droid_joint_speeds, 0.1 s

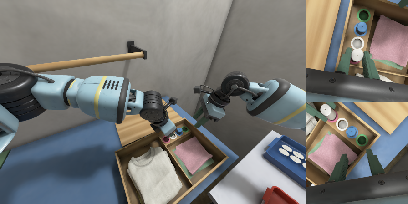R joints 108 49 -70 103 -86 85 -28, 529 -199 128, 6 32 -94, 99 -17 1, 41. L joints 133 13 -108 101 86 -51 31, 499 -72 94, 22 -37 -90, -86 -50 0, 25. Torso joints 368. Base. Head 0 38. Camera 214 0 482, 79 0 -61, 0 -100 0

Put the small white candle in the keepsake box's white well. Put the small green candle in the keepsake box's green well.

[-0.01, 0.10, 0.01, 0.14, -0.14, -0.09, 0.57, 0.63, -0.08, -0.12, 0.00, -0.20, 0.01, 0.01, -0.08, 0.81, 0.000, 0.000, 0.000, 0.00, 0.00, 0.00]
